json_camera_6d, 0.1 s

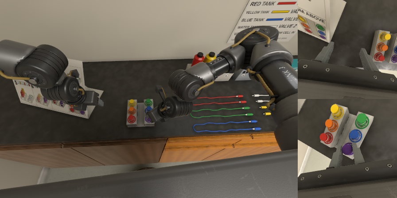R 8 69 625, -43 22 88, 76 -44 48, 26. L -248 20 584, 1 24 97, 100 2 -2, 70. Base. Head -7 56. Camera 643, 0 -56 -83
{"right": {"position": [0.008, 0.069, 0.625], "rotation": [-0.492, -0.870, -0.025, 0.759, -0.443, 0.477], "gripper": 0.026}, "left": {"position": [-0.248, 0.020, 0.584], "rotation": [0.026, -0.970, 0.241, 1.000, 0.022, -0.020], "gripper": 0.070}, "base": [0.000, 0.000, 0.000], "head": [-0.121, 0.979]}

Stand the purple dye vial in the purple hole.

{"right": {"position": [0.001, 0.077, 0.630], "rotation": [-0.545, -0.837, -0.054, 0.768, -0.524, 0.369], "gripper": 0.014}, "left": {"position": [-0.250, 0.020, 0.584], "rotation": [0.025, -0.970, 0.241, 1.000, 0.021, -0.021], "gripper": 0.070}, "base": [0.000, 0.000, -0.001], "head": [-0.121, 0.979]}
